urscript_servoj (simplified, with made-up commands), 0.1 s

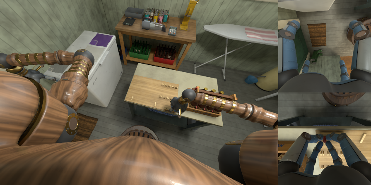R joints 69 72 -128 130 51 -76 32, 416 -253 60, 0 0 -100, 76 65 0, 18, tips 0 -20 178, 19 0 179, 0 18 179, -20 0 179. L joints 19 69 85 97 -70 -97 13, 334 811 236, -1 0 -100, 61 -80 0, 195, tips 0 110 179, 110 0 179, 0 -110 179, -110 0 179. Torso joints 459. Base. Camera 99 13 884, 45 9 -89, 19 -98 0
right: servoj([1.1972, 1.2545, -2.2311, 2.2611, 0.8836, -1.3188, 0.5536])
right: rq_move(232)
right: set_thumb([0.000, -0.020, 0.178])
right: set_index([0.019, 0.000, 0.179])
right: set_middle([0.000, 0.018, 0.179])
right: set_ring([-0.020, 0.000, 0.179])
left: servoj([0.3384, 1.2079, 1.4775, 1.6899, -1.2216, -1.7005, 0.2330])
left: rq_move(0)
left: set_thumb([0.000, 0.110, 0.179])
left: set_index([0.110, 0.000, 0.179])
left: set_middle([0.000, -0.110, 0.179])
left: set_ring([-0.110, 0.000, 0.179])
set_torso([0.459])
set_base([0.000, 0.000, 0.0000])

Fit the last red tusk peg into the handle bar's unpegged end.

right: servoj([1.1977, 1.2540, -2.2315, 2.2623, 0.8819, -1.3186, 0.5546])
right: rq_move(242)
right: set_thumb([0.000, -0.016, 0.178])
right: set_index([0.014, 0.000, 0.179])
right: set_middle([0.000, 0.013, 0.179])
right: set_ring([-0.015, 0.000, 0.179])
